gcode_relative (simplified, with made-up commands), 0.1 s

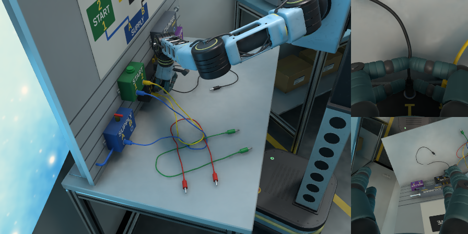R 279 -59 610, 0 0 -100, 0 100 0, 112, tips 19 -66 131, 19 66 131, -19 66 131, -19 -66 131. L 515 305 49, 8 2 -100, -21 98 0, 0, tips 18 5 106, 19 -6 106, -19 -12 107, -19 12 107. Base. Camera -96 1108 835, 43 -59 -68, -85 -53 -7

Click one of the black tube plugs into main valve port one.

T2 G91 G1 X-3.3 Y-0.8 Z3.1 A0.0 B0.0 C0.0 S20.8
T2 M100 (thumb) 0.0 6.3 1.8
T2 M100 (index) 0.0 -7.6 3.0
T2 M100 (middle) 0.0 -7.2 3.1
T2 M100 (ring) 0.0 6.8 3.1
